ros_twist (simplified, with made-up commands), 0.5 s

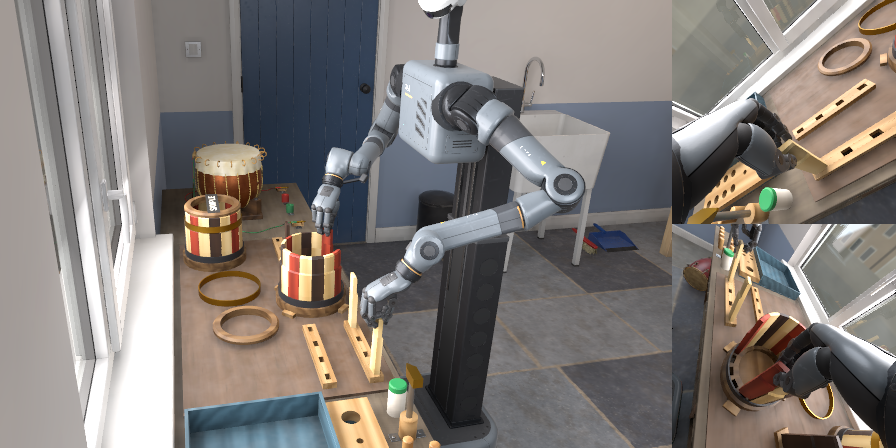R 363 -56 212, 3 2 -100, 62 78 3, 5, tips 18 36 123, 25 59 124, 6 57 124, -14 43 56. L 352 412 179, 0 0 -100, -100 2 0, 15, tips 17 -28 124, 25 -64 125, 6 -56 125, -13 -40 67. Base. Camera 794 1618 980, -24 -89 -40, -97 25 3

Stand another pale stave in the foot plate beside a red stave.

right_twist: {linear: {x: -0.001, y: -0.002, z: -0.025}, angular: {x: 0.00, y: 0.00, z: 0.00}}
right_gripper: {position: 0.000}
right_thumb: {thumb_x: -0.002, thumb_y: 0.000, thumb_z: 0.002}
right_index: {index_x: 0.000, index_y: 0.000, index_z: 0.000}
right_middle: {middle_x: 0.000, middle_y: 0.000, middle_z: 0.000}
right_ring: {ring_x: 0.000, ring_y: 0.000, ring_z: 0.000}
left_twist: {linear: {x: 0.000, y: 0.000, z: 0.000}, angular: {x: 0.00, y: 0.00, z: 0.00}}
left_gripper: {position: 0.000}
left_thumb: {thumb_x: 0.009, thumb_y: -0.077, thumb_z: -0.035}
left_index: {index_x: -0.002, index_y: 0.040, index_z: -0.015}
left_middle: {middle_x: 0.000, middle_y: 0.033, middle_z: -0.023}
left_ring: {ring_x: 0.000, ring_y: 0.000, ring_z: -0.009}
cmd_vel: {linear: {x: 0.000, y: 0.000}, angular: {z: 0.000}}
